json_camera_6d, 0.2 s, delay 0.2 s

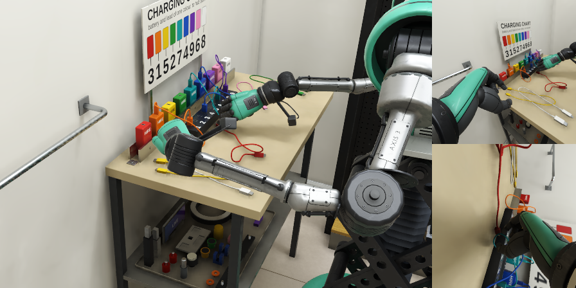R 27 -74 1568, -60 25 76, -68 34 -65, 14, tips 15 26 124, 15 67 125, 6 44 74, -10 40 66, -21 39 60. L -63 10 1148, 17 39 90, 52 75 -42, 14, tips 15 -26 125, 15 -67 126, 7 -44 74, -10 -40 66, -21 -39 60. Base. Camera 744, 4 -87 -50
{"right": {"position": [0.027, -0.074, 1.568], "rotation": [0.422, 0.906, 0.031, -0.681, 0.339, -0.649], "gripper": 0.014, "thumb": [0.015, 0.026, 0.124], "index": [0.015, 0.067, 0.125], "middle": [0.006, 0.044, 0.074], "ring": [-0.010, 0.040, 0.066], "little": [-0.021, 0.039, 0.060]}, "left": {"position": [-0.063, 0.010, 1.148], "rotation": [0.839, -0.539, 0.075, 0.516, 0.745, -0.423], "gripper": 0.014, "thumb": [0.015, -0.026, 0.125], "index": [0.015, -0.067, 0.126], "middle": [0.007, -0.044, 0.074], "ring": [-0.010, -0.040, 0.066], "little": [-0.021, -0.039, 0.060]}, "base": [0.000, 0.000, 0.000]}

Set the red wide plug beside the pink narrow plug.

{"right": {"position": [0.011, -0.087, 1.539], "rotation": [0.421, 0.906, 0.032, -0.681, 0.339, -0.649], "gripper": 0.014, "thumb": [0.015, 0.026, 0.124], "index": [0.015, 0.067, 0.126], "middle": [0.006, 0.044, 0.074], "ring": [-0.010, 0.040, 0.066], "little": [-0.021, 0.039, 0.060]}, "left": {"position": [-0.063, 0.010, 1.147], "rotation": [0.839, -0.539, 0.075, 0.516, 0.745, -0.423], "gripper": 0.014, "thumb": [0.015, -0.026, 0.125], "index": [0.015, -0.068, 0.126], "middle": [0.007, -0.044, 0.074], "ring": [-0.010, -0.040, 0.066], "little": [-0.022, -0.039, 0.060]}, "base": [0.000, 0.000, 0.000]}
